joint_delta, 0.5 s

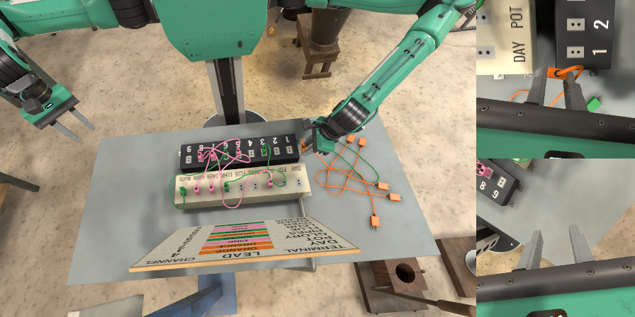R joints 103 89 -90 126 100 -85 -6, 435 -404 325, 18 19 -97, 69 -72 -1, 38. L joints 95 64 -117 117 99 -55 -57, 469 261 124, -6 -36 -93, -98 20 -1, 24. Torso joints 691. Camera 818 36 818, -44 -2 -90, 9 99 -7

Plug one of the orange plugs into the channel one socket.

R501499501499501498500500 L447541469562461642596476 T498
